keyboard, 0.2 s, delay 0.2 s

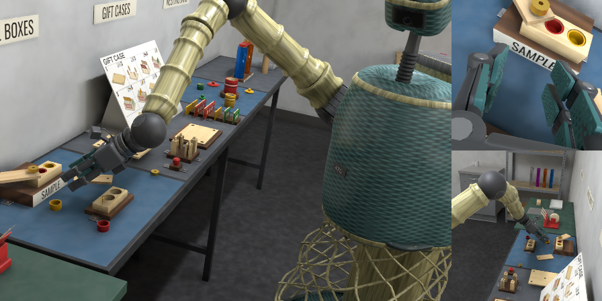R -299 607 1158, -76 65 6, 7 0 100, 50. Base. Camera 1485, 5 39 92, 99 -14 0

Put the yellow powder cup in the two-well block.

> f1 s1 x1
